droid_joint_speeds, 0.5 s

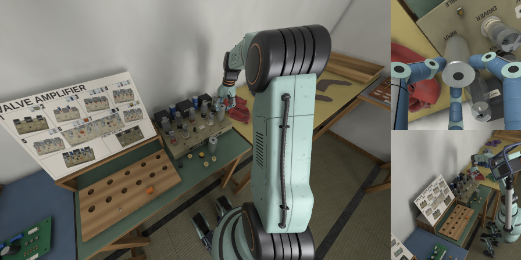R joints 31 23 87 7 61 -65, 451 -263 144, 3 0 -100, 86 51 2, 35, tips 0 -22 144, 23 14 145, -24 14 146. Torso joints 184. Base. Camera 43 170 629, 55 -34 -77, -52 -85 0

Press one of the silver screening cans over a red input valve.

[0.00, -0.02, 0.01, 0.00, 0.01, 0.00, 0.68, 0.000, -0.087, 0.044, 0.096, 0.057, 0.067, -0.101, 0.056, 0.073, 0.000, 0.000, 0.000, 0.000]
